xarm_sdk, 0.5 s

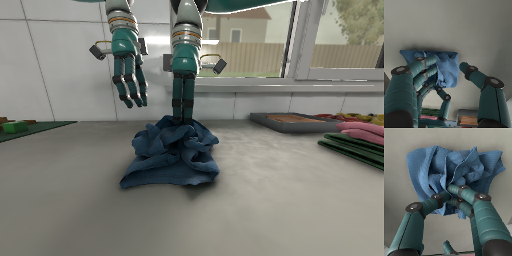R 472 20 855, -4 6 -100, -100 0 4, 0, tips 0 -4 142, 12 7 145, -12 4 143. L 511 133 896, -5 -12 -99, 100 0 -5, 42, tips 0 30 146, 12 -28 147, -12 -29 147. Base. Head 0 15. Camera 183 0 912, 97 0 -26, 0 -100 0
right.set_servo_cartesian([471.8, 20.1, 854.9, 177.8, 3.6, -89.9])
right.set_gripper_position(0)
right.move_thumb(0.0, -4.1, 141.6)
right.move_index(11.5, 7.3, 144.6)
right.move_middle(-11.5, 4.0, 143.4)
left.set_servo_cartesian([510.6, 132.5, 896.4, -177.1, 7.1, 90.4])
left.set_gripper_position(281)
left.move_thumb(0.0, 30.1, 145.9)
left.move_index(11.5, -28.5, 146.6)
left.move_middle(-11.5, -28.9, 146.9)
base.move(0.0, 0.0, 0.0)
head.move(0.0, 15.0)

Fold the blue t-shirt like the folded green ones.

right.set_servo_cartesian([450.2, 22.5, 882.4, 182.8, 4.4, -89.5])
right.move_thumb(0.0, 12.9, 131.6)
right.move_index(11.5, -8.4, 137.3)
right.move_middle(-11.5, -9.0, 137.4)
left.set_servo_cartesian([510.6, 132.7, 896.0, -177.1, 7.1, 90.4])
left.move_thumb(0.0, 30.3, 145.9)
left.move_index(11.5, -29.2, 146.5)
left.move_middle(-11.5, -28.6, 146.8)
base.move(0.0, -0.1, 0.0)
head.move(0.1, 15.0)
